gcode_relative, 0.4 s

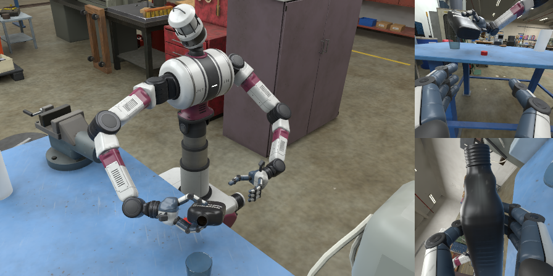R 604 -467 1061, 77 64 0, 33 -38 -86, 51, tips 0 -34 144, 23 34 146, 0 34 147, -23 35 147. L 480 -128 914, 0 -100 0, -100 0 0, 94, tips 0 57 145, 23 -55 147, 0 -55 147, -23 -55 147. Camera 1288 -1098 1902, -63 59 -51, 68 73 1

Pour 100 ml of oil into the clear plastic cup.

T1 G91 G1 X2.5 Y-2.4 Z-2.5 A1.5 B1.3 C0.0 S35.9
T2 G91 G1 X0.0 Y0.0 Z0.0 A0.0 B0.0 C0.0 S95.0
